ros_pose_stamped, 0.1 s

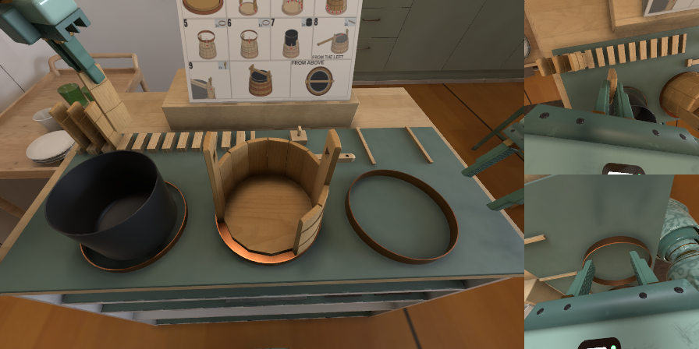R 408 -395 103, 0 33 -94, -100 -1 0, 60. L 581 279 226, 17 -9 -98, -37 -93 2, 9. Base. Camera 203 -3 412, 62 -2 -78, -3 -100 0
right_pose: {position: {x: 0.4079, y: -0.3951, z: 0.1031}, orientation: {x: -0.699, y: 0.695, z: 0.119, w: 0.120}}
right_gripper: {position: 0.0599}
left_pose: {position: {x: 0.5813, y: 0.2794, z: 0.2259}, orientation: {x: 0.977, y: -0.188, z: 0.093, w: 0.027}}
left_gripper: {position: 0.0093}
base: {forward: 0.0000, left: 0.0000, turn_left: 0.000}

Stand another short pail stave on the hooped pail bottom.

right_pose: {position: {x: 0.4080, y: -0.3952, z: 0.1031}, orientation: {x: -0.699, y: 0.695, z: 0.119, w: 0.120}}
left_pose: {position: {x: 0.5372, y: 0.2412, z: 0.2605}, orientation: {x: 0.947, y: -0.309, z: 0.076, w: 0.041}}
left_gripper: {position: 0.0003}
base: {forward: 0.0000, left: 0.0002, turn_left: 0.000}
